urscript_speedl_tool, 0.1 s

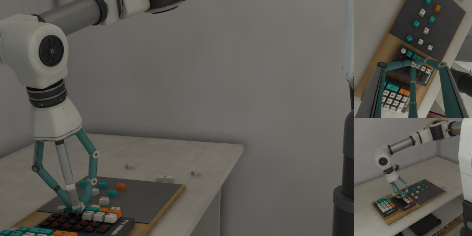R -173 340 938, 14 95 29, 96 -5 -29, 13, tips 0 -11 199, 12 7 199, -12 7 199. Base. Camera 399, 0 20 98, 100 -1 0

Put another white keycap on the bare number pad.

speedl(in_tool([0.002, -0.004, 0.000, -0.12, -0.13, 0.09]), a=5)
rq_move(255)
set_thumb([0.000, 0.000, 0.000])
set_index([0.000, 0.000, 0.000])
set_middle([0.000, 0.000, 0.000])
set_base([0.000, 0.000, 0.00])
